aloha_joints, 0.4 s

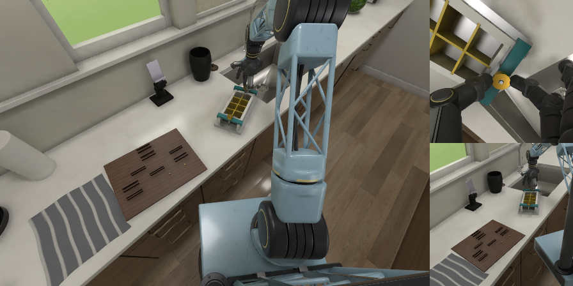R joints 7 41 2 84 -1 54 -6, 820 -72 1013, 1 0 -100, 100 3 1, 25, tips 0 -25 175, 30 95 176, 0 23 178, -30 95 176. Torso joints 536. Camera 11 196 1675, 55 -6 -83, -11 -99 0
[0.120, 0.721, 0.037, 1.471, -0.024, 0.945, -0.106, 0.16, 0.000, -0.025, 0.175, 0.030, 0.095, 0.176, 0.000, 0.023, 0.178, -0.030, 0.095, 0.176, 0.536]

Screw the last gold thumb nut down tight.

[0.062, 0.726, -0.051, 1.462, 0.047, 0.956, 0.204, 0.19, 0.000, -0.028, 0.174, 0.030, 0.095, 0.177, 0.000, 0.026, 0.177, -0.030, 0.095, 0.176, 0.536]
